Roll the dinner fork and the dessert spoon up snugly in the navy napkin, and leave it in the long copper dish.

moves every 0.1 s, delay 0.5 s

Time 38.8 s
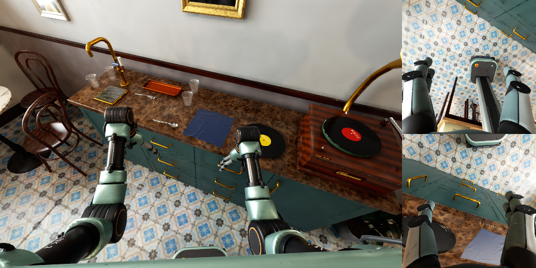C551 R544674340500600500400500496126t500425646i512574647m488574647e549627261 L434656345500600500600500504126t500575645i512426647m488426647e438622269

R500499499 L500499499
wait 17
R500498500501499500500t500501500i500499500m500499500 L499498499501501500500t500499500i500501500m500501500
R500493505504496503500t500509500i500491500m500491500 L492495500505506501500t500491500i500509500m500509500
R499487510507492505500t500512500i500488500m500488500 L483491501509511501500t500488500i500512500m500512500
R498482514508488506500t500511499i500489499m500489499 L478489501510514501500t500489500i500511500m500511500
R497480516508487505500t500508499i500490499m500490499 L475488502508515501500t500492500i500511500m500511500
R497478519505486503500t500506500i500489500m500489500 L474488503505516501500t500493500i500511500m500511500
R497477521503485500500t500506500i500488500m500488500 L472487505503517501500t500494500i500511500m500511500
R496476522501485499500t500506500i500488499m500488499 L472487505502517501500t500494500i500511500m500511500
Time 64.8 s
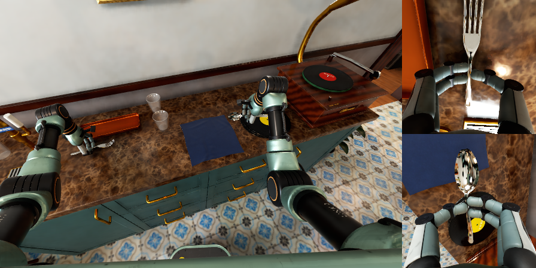C551 R554634385488592537496463593000t500489630i512505631m488505631e564612290 L373660355507600503536500407002t500511629i512492630m488491630e401599280

L548483515508506501500
L549488516507507500500
L550489516508507500500
L550489516508507501500
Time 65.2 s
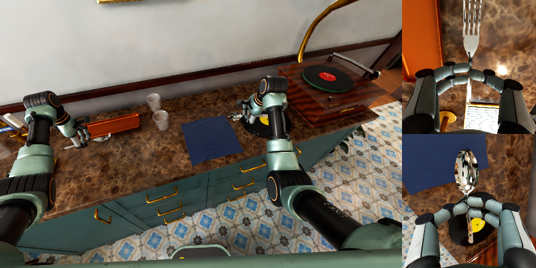C551 R554634385488592537496463593000t500489630i512505631m488505631e564612290 L375647356506600504534502406001t500510629i512492631m488492630e400599279

L550489516508507501500
L550488516509507500500
L548488516509507500500
L548489516508507501500
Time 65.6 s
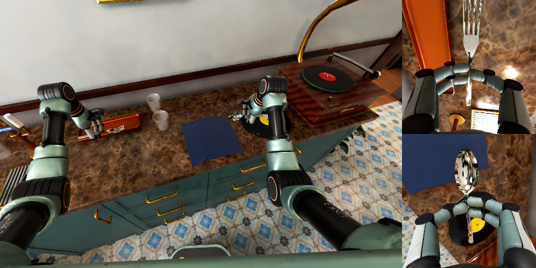C551 R554634385488592537496463593000t500489630i512505631m488505631e564612290 L396638364506599515525513404001t500510629i512492631m488492630e409605280

L547489515508507501500
L541490513507506501500
L533492510506504500500
L519494506
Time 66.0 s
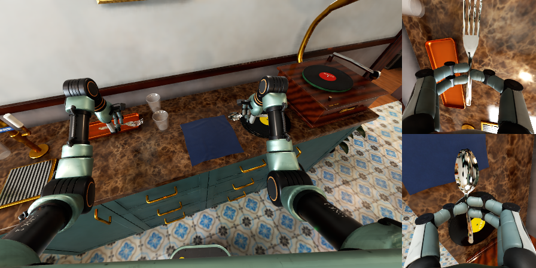C551 R554634385488592537496463593000t500489630i512505631m488505631e564612290 L414635370506597525516524404001t500510629i512492631m488492630e419609282

L507497501501501500500
hold
hold
hold
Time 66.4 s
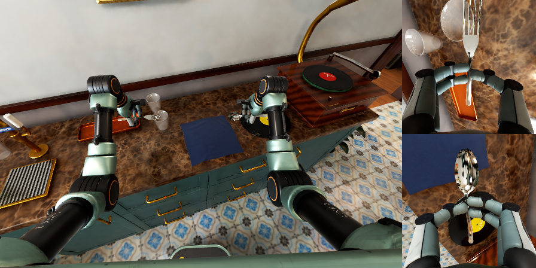C551 R554634385488592537496463593000t500489630i512505631m488505631e563612290 L433631378508593535507535406001t500510629i512492631m488492630e433610285

hold
L499499498
hold
hold
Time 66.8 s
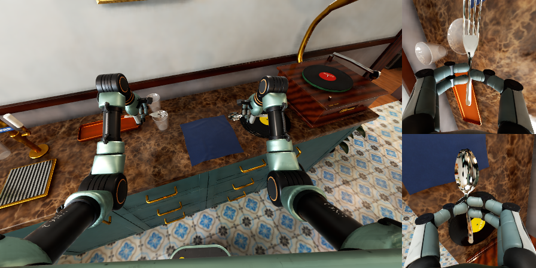C551 R554634385488592537496463593000t500489630i512505631m488505631e564612290 L438629379508592538504537407001t500510629i512492631m488492630e437610286

hold
B499497502
B494489506
B488477513
B483465521
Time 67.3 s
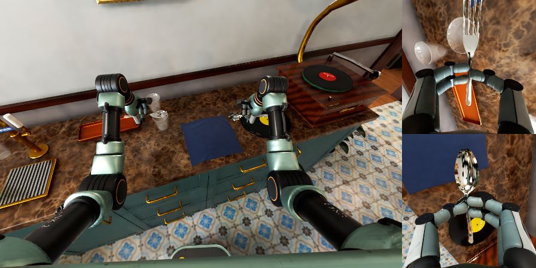C551 R554634385488592537496463593000t500489630i512505631m488505631e564612290 L438629379509592537505537407001t500510629i512492631m488492630e437610286

B479456527
B475449531
B473444533
B472442534
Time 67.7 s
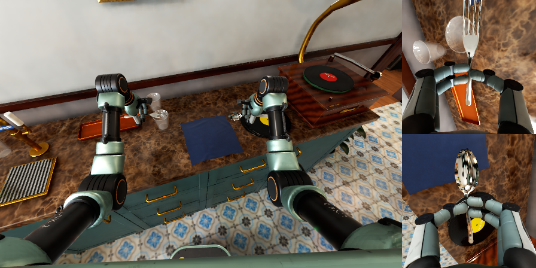C552 R555634384488592536496463593000t500489630i512505631m488505631e564612289 L439630379509592537505537407001t500510629i512492631m488492630e438610285

B472441535
B475447532
B477452529
B481461524
